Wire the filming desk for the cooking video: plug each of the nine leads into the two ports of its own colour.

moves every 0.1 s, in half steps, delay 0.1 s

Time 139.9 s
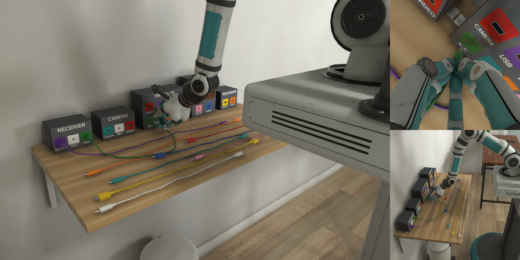C522 R470589497441568544574523564009t500488649i507498648m508511649r494510647l489496648e530450444

R493488493491530490500t500507496i494501494m494491493r503494497l508503496
R493488495492528491500
R497492497492522491500i495502494m495492492
R499494496493516495500t500506496i496502496
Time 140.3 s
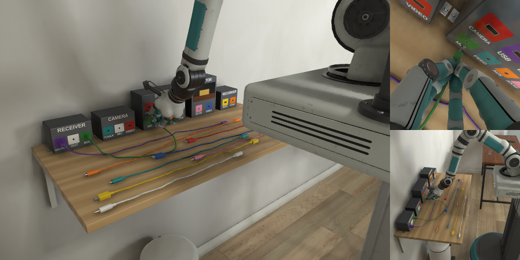C522 R468587496456574550587521545007t500489649i506499648m506510650r495510647l489496648e526447438

R500494497496510498500m494492494
Rl507503496
Rt500505497
Ri496502497
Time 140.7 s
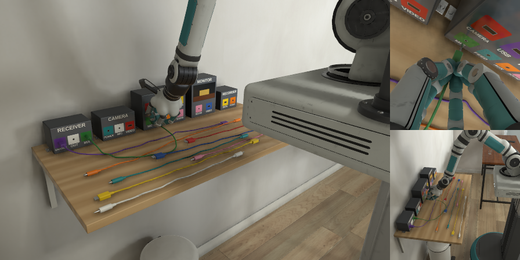C522 R468586496462577551591520538007t500489648i506499647m507511649r495510647l489496648e525446435

Rm493492495
R503498500500502500500t500505497r502494497
R501500501500506500500i497502497
R500500503500508500500r501494497
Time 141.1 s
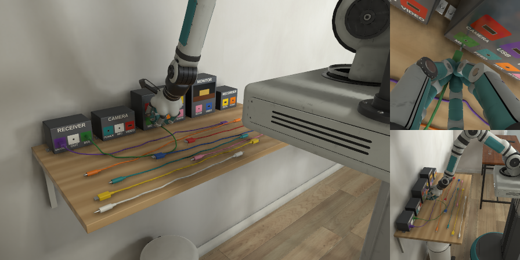C522 R468586496462577551591520537007t500489648i506499647m507511649r495510647l489496648e525446435

R501498504499506499500
R501498504t500504497m492491495
R501498504500502500500
R498498504i497502498l506504496
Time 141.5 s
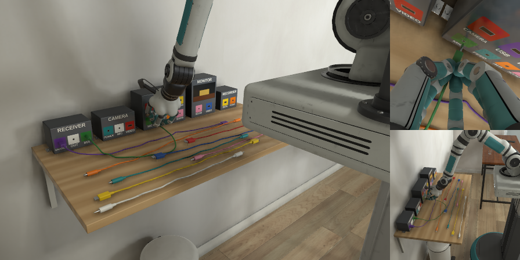C522 R467587497465578552592519533007t500489647i506499646m507511649r495510647l489496648e524446435

R497496505i498502498m492492494l506504496
R495498507
R497498508r501494496
R498498507
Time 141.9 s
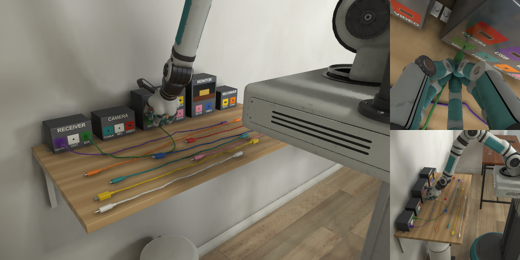C522 R466587498466578552593519533008t500488647i506499646m505511649r493510648l489495648e524447435

hold
Rm493492495
Ri499501499
Rt500504498
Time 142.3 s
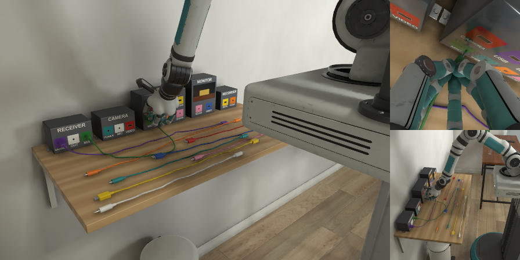C522 R466587499465578552593519533009t500489647i506499645m504511649r491511648l489495648e523447435

hold
Rm493492495
hold
R507498496
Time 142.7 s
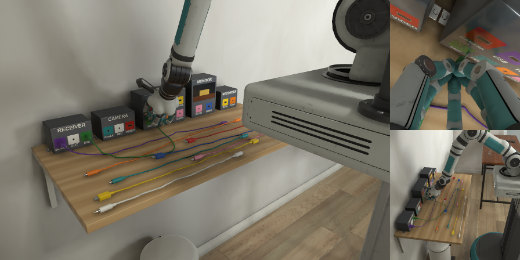C522 R466587499465578552593519533008t500488647i507499645m504511649r491511648l490495647e523447436

R509498492i499502499l505505497
R512496489
R511496488m494492495r503493497
R509498492
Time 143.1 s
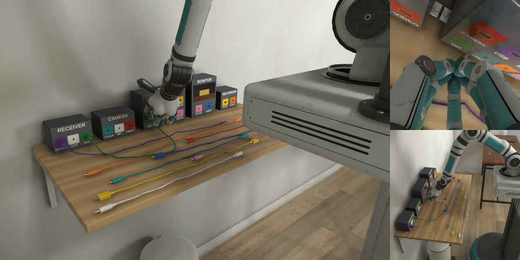C522 R467587497465578552593519533008t500489647i507500646m503511649r491511648l489495648e524447435

hold
Rt500503498r503493496
Ri499501499
hold
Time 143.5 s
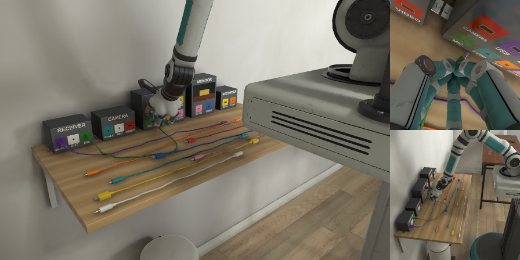C522 R468587496465578552593519533008t500488647i507500646m503511649r490510648l489495648e524446435

R503498500500494500500i500501499
R501496501499488499500m494492495
R503496503497480497500
R503496503496474498500
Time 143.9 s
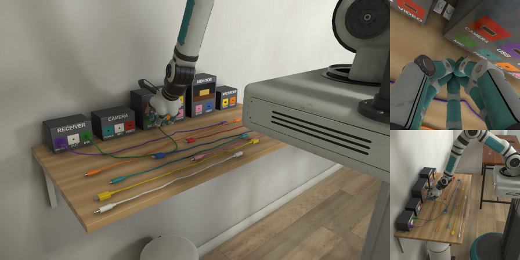C522 R468587497464578551591519537008t500488647i508499645m502510649r490510648l489495648e525446435

R501498501495472497500i499502499
R501496504495474497500
R501496504495476497500l504505497
R501496504497480497500r503494496
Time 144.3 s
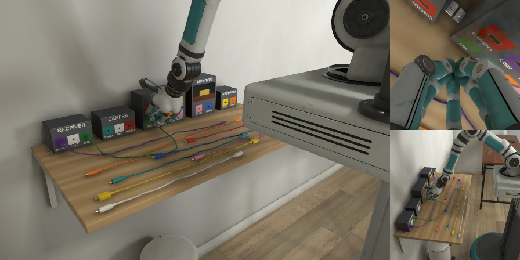C522 R467586497457581540583518553008t500488647i508499645m502510649r489510648l489495648e528445439

R500498503499486499500i500502499m495493495
R500498503
Rt500503498
hold
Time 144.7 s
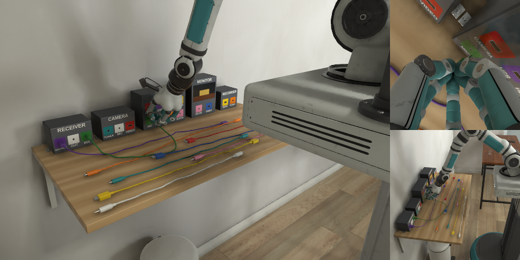C522 R467586498454582534577518561008t500488646i508499645m501509648r489510648l489495647e530446440

hold
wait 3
R503498500
Rr503494496
Ri500502499
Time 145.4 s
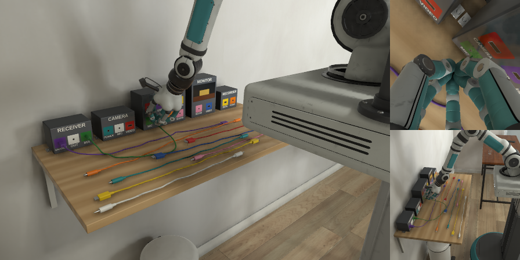C522 R466586498454582534577518561008t500488646i509499645m501509647r488510648l489495647e530446440

Rl504505497
hold
Rl503505497
Ri499501499m497495497
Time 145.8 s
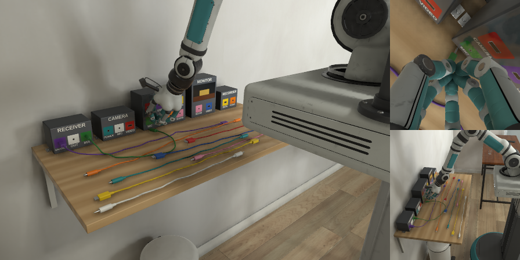C522 R467586498454582534577518561007t500489646i510500645m500508647r487509647l490497647e530446440

Rt500497501i507498502m498496502r500501500l499503501
Rt500499501i505499502m498495501r502498500l501503501
Rt500499500i504499501r502498500
Rm497496497l505504502
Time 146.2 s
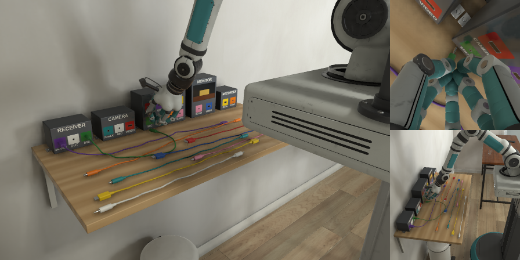C522 R467586498454582534577518561008t500487647i515498647m500506650r487511648l489497648e530446440

Rt500501499i499499500r503496498
Rt500501500r503496498
Ri502498500
Rt500497500i501499500r501499498
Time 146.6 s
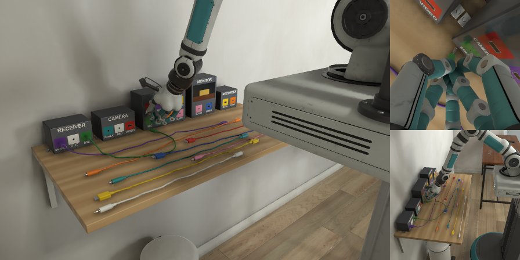C522 R467586498454582534577518561004t500488646i514497647m499501647r488510648l488497652e530446440

R504498499t500501500i497500500m504509501r501498499l499502495
R507498496501498501500t500499500i497500500m503508499r500499499l497501495
R515500492504496507500t500497500i501499500m505510498r498502499l494500495
R522500491508496512500t500493500i505498500m506511499r496504499l491499498
R528500489512494516500t500492500i507497500m506510500r495506499l490498499
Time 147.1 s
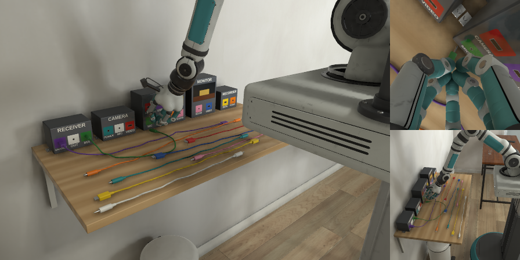C522 R468586497452581535576519562009t500486646i513497647m501507646r487511648l487497648e530445441

R530502489514494519500m506507501r497505500l493498500
R529504490513494518500r500503500l497498500
R523504493510494515500m503502500
R517502495508496512500m502501500r502501500l501499500
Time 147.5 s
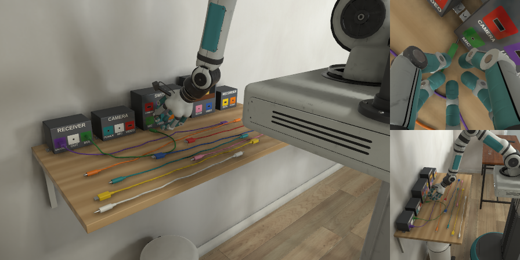C522 R473587495441570539571522567026t500478646i520494647m508516647r483516647l478495647e533447444

R510502496505498506500m502500500r502500500
Rm502500500
Rt500501500
Rr501500500
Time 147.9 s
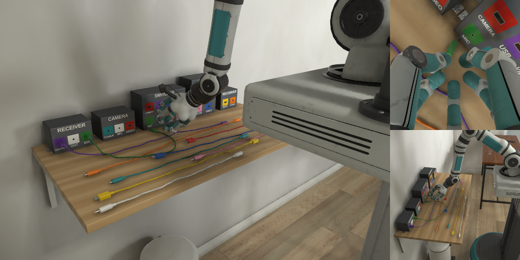C522 R475587495437566541568523570027t500478646i520494647m511517646r486517647l479494647e533449446

Rm501500500r501500500
Rr501500500l501499500
R494500502m501500500r501500500
R484506506499500501500r501500500
R472512511
R467516514
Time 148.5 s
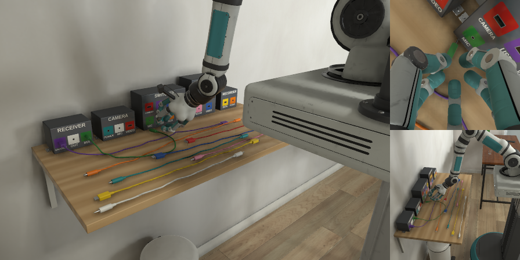C522 R473588495436566541568523569026t500479646i520494647m512517646r487517647l479493647e532450446

R474516510500502500500
R487516506
R497516503
R499512501i499500500m500499500r501499500l502501500
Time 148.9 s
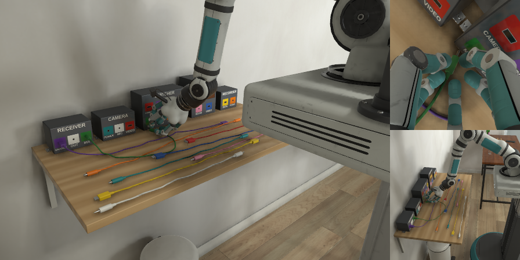C522 R467592498437566541569523569026t500479646i520494647m512517646r487517647l480493647e529454447

R501510499t500504500i495501500m498497500r503496500l505502500
R503508500m497496500l505502500
Rt500505500i495501500m497496500r502496500l505502500
R501506501t500505500i495502500m497496500r501496500l504503500
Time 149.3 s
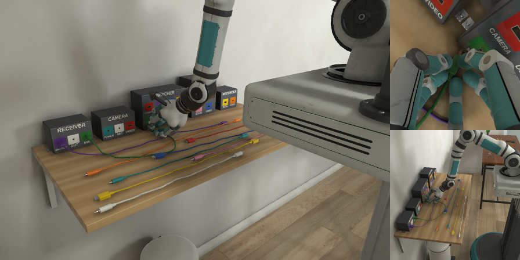C522 R467594498437566541569523569019t500482646i517494647m511515647r491514646l485494647e528456448

R501506499500500503500t500504500i495502500m497496500r501496500l504503500
R501504499t500505500i494502500m497496500r501496501l503503500
R501504499t500502499i496501498m498497498r499497499l503503498
R501506501t500514492i480506487m487483487r509483488l519508487
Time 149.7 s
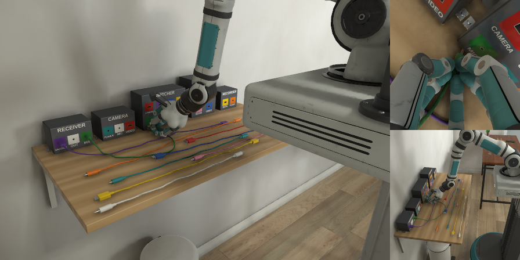C522 R467595498436566541569524569011t500486647i512496647m509511647r495512647l489495647e528457448

Rt500526482i466511471m478471471r518470472l533513471
Rt500533473i460513457m473465457r523464458l541516456
Rt500532473i462513458m474466457r522464457l540516456
R501502499t500530474i464512460m475467459r521465459l539515458
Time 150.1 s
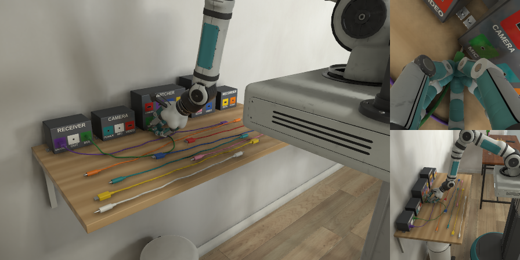C522 R467596498436566541569524569003t500490645i506497644m507507645r497509645l492496645e528458448

Rt500529475i465512462m475468460r521466460l538515459
Rt500529476i465512463m476468461r521466461l538515460
R501498499m475468461
R503494497i465512462m475468460l538514459
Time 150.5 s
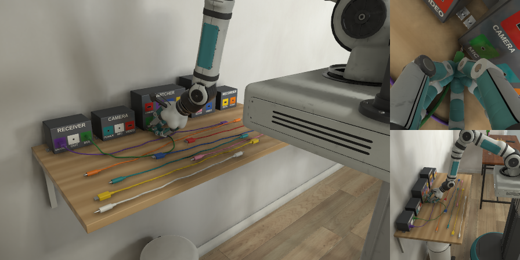C522 R467596498436566541569524569003t500491645i506498644m506507645r497509645l493496645e527458448

R506486498i465512463
R509478495m476468461l538514460
R512472495
R512470495t500499502i505499503m499501502r496500502l497500502
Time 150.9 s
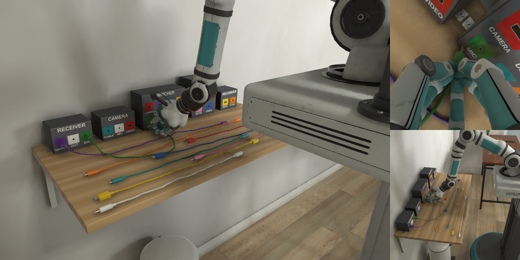C522 R467593497436565541569524569003t500491645i505498643m506507645r497509645l492496645e528456448

R512472495t500504498i495502497m494493495r502491495l508504495
R510476496t500517488i478507483m483479480r513477481l525509480
R509484498t500502500i502500501m498499499r499497500l501501500
Rt500510494i490504493m490488491r506487492l513506491
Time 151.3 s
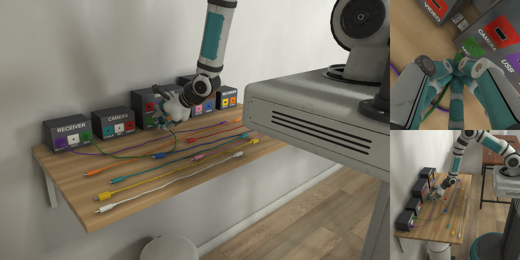C522 R469588496436565541569524569006t500489646i506498644m507508646r496510646l491496646e531450446

R503498500t500520487i478508482m482477479r514476480l526510479
Rt500502500i503500502m498499500r499498500l500501500
Rt500506497i497501498m494493495r503492495l508504495
Rt500514491i486505490m487484486r510482487l519507487
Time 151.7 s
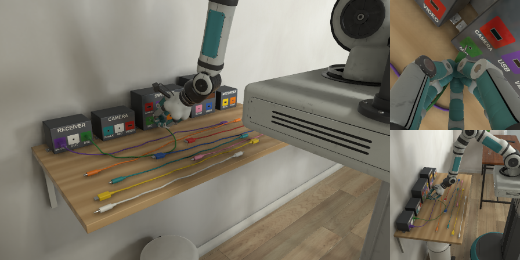C522 R469587497436565541569524569006t500489647i505498644m507508647r496510646l491496646e531450445

Rt500503499i502500502m498499499r499498500l500501500
Rl500501500
Rt500502500r499498500
hold
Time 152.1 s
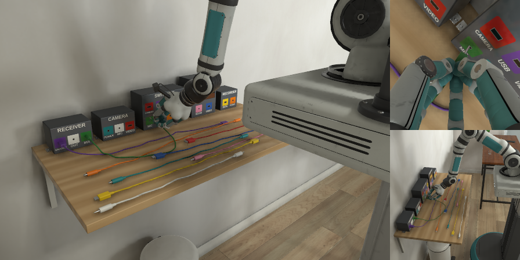C522 R469587496436565541569524569009t500487648i507498646m508510648r494510648l490496647e531450445

hold
Rr501496498
hold
Rr501495498
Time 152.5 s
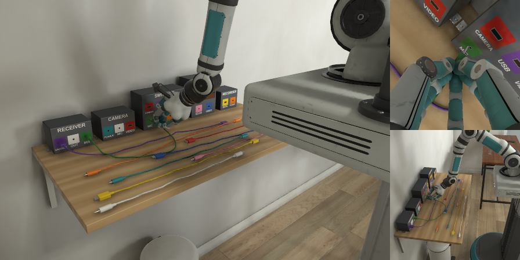C522 R469587496436565541569524569009t500487648i508498646m508511648r494510648l489496647e531450445

Rt500503498
Rr501495498
hold
R501498499497502497500r501494497
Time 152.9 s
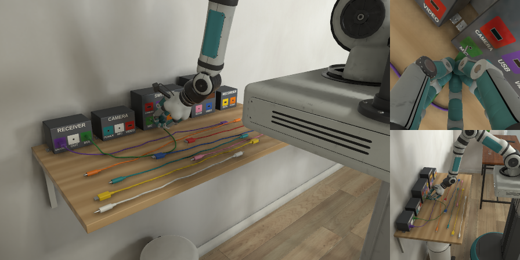C522 R469587496436565541569524569009t500487648i508498646m508511648r494510648l489496648e531450445

R500496500495506491500l503502498
R497494500491512487500l503503498
R496492498485518484500r502494497l504503498
R493492498483520481500l504504498
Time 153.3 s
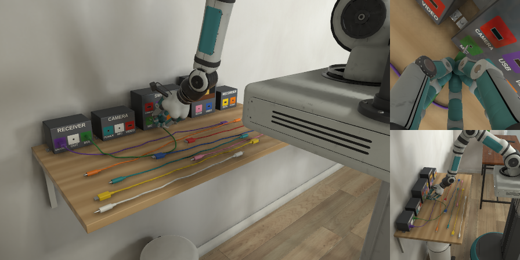C522 R469587497442570541573523564009t500487648i508498646m508511648r494509647l489495647e530448443

R494492500484520479500
R494494500487518482500r502493496l504504497
R497496500488514487500l505504497
R497496500491510490500l505505497
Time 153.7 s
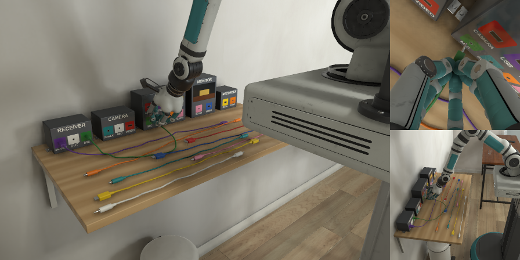C522 R468586496459582540584518551009t500487648i508498646m508511648r494509647l489496648e528445438

R497496503495506494500l505505497
R497496503r501492496
Rl506506496
hold
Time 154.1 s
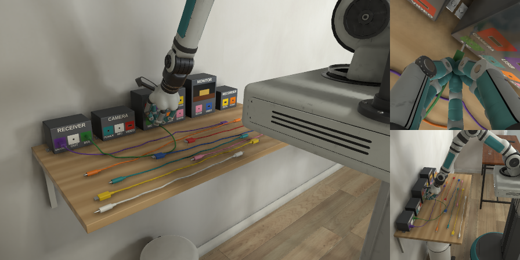C522 R467586497465586537588516546008t500487648i508498646m508511648r495509647l489496648e527445437

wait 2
Rr501491496
Rl507507495
Rr500491496
hold
Rl507508495
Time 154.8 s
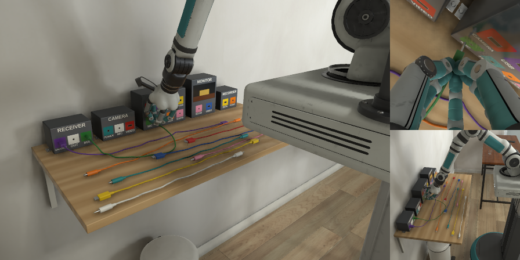C522 R467586497465586538588516546008t500487648i508498646m508511648r495509647l490496647e527445437

Rl508508494
Rr500490495
hold
hold
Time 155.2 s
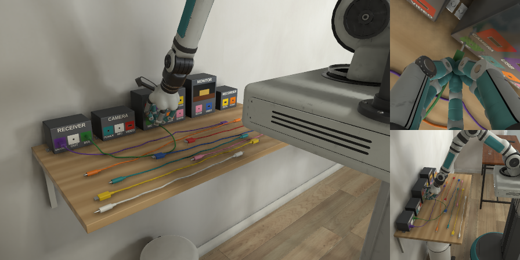C522 R467586497465586538588516546008t500487648i508498646m508511648r495509647l490496647e527445437

Rl509509493
Rr500489495
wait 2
Rr499489495l509510493
Rr499488495l510510493
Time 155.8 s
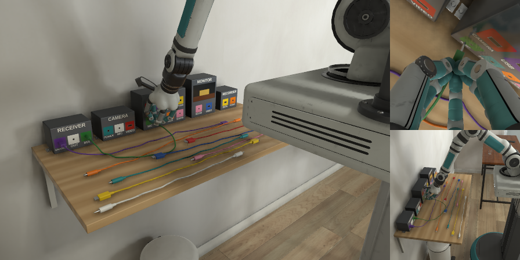C522 R467586497465586538588516546008t500487648i508498646m508511648r495509647l490496647e527445437

hold
hold
Rl510510492
Rl511511492
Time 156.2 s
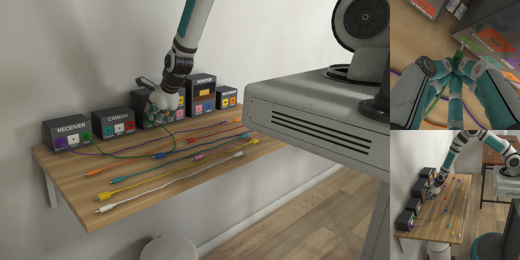C522 R467586497465586538588516546008t500487648i508498646m508511648r495509647l490496647e527445437

hold
Rr499487495
hold
hold
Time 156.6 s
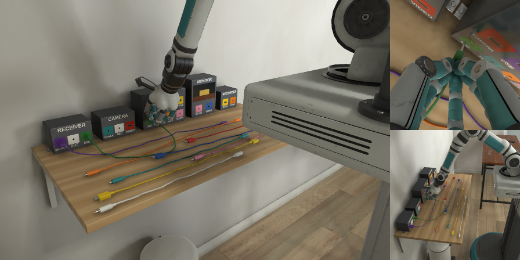C522 R467586497465586538588516546008t500487648i508498646m508511648r495509647l490496647e527445437

Rr498487494l511512491
Rl512512491
hold
hold
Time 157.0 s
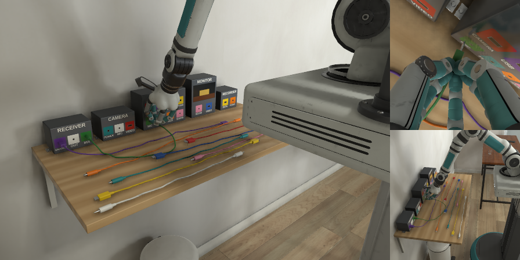C522 R467586497465586538588516546008t500487648i508498646m508511648r495509647l490496647e527445437

hold
Rl512512490
Rr497486494
Rl513513490
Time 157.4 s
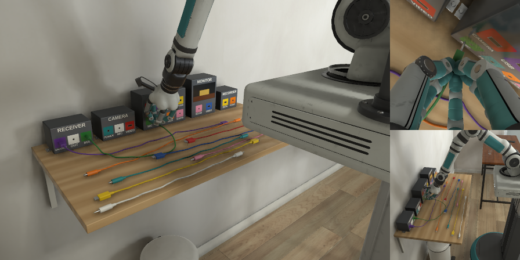C522 R467586497465586538588516546008t500487648i508498646m508511648r495509647l490496647e527445437

hold
Rr497486493
Rl513513489
hold
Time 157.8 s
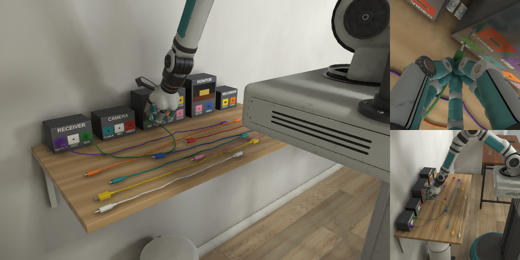C522 R467586497465586538588516546008t500487648i508498646m508511648r495509647l490496647e527445437

Rr497485493
Rl514514489
hold
Rr497484493
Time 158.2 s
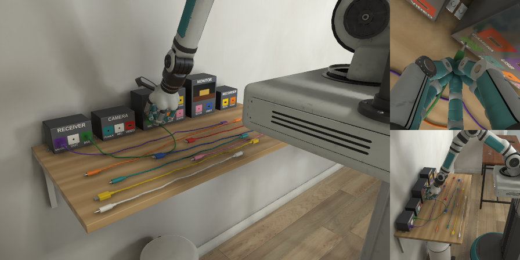C522 R467586497465586538588516546009t500487648i508498646m508511648r495509647l490496647e527445437

hold
Rl514514488
Rr497483493
hold
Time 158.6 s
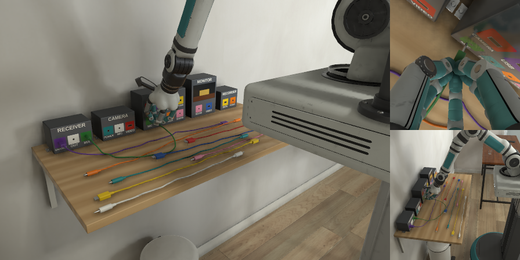C522 R467586497465586538588516546009t500487648i508498646m508511648r495509647l490496647e527445437

hold
Rl514515488
Rr497482492
R504498502499504499500
R504500502497506497500l515515487
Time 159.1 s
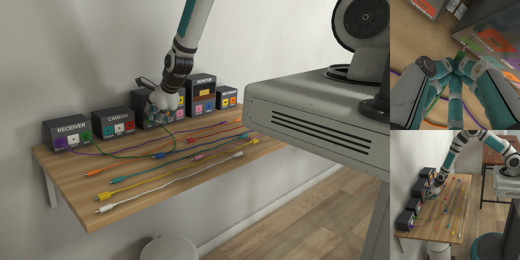C522 R467586497465586538588516546009t500487648i508498646m508511648r494509647l490496647e527445437

R503500500495506497500
hold
R503498500497504497500r497481492
Rl515516487
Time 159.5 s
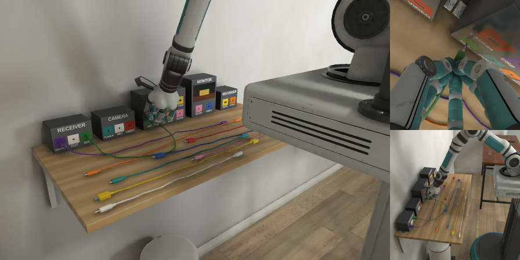C522 R467586497468587537589516542009t500487648i508498646m508511648r494509647l490496647e527445437

R503500500499504499500
Rr497481491
Rl515516486
hold
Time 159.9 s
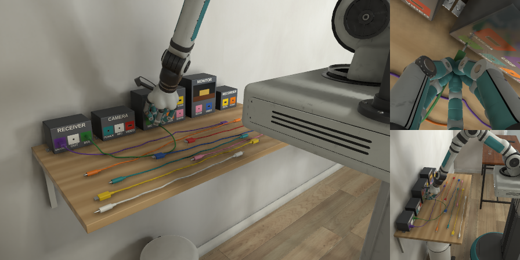C522 R467587497469588537590515540008t500487648i508498647m508511648r495509647l490496647e527445437

hold
R504500499506502498500l516517486
R503502500510504494500r496481490
R501504499512504492500
R501502499509506489500r496480490
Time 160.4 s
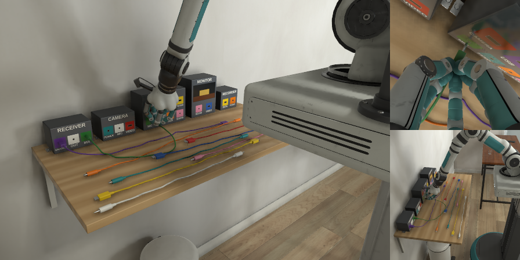C522 R467587497472587540591512539008t500487648i508498647m508511648r495509647l490496647e525446436

R501498499506506489500i501499500l516517485
R501498499502506490500
R501498499498506491500i502499500
R501496499496504493500r496479490
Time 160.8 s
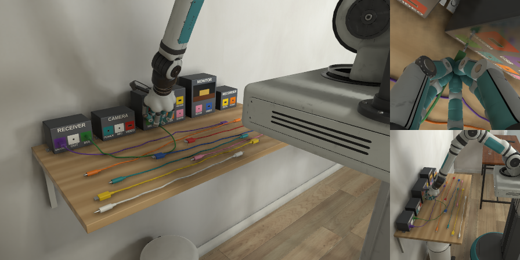C522 R467587497480587546593503536009t500487648i508498646m508511648r494509647l490496647e522447434

R503496500496504496500i501499501
R503496500496504498500l516518485
hold
R501498499499500501500r496478490
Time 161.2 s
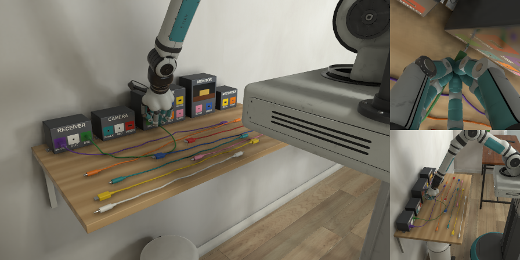C522 R467587497485589543595500533009t500487648i509497646m508511648r494509647l490496647e522448434

hold
R504498499r496478489
Rl517518484
Rl517519484
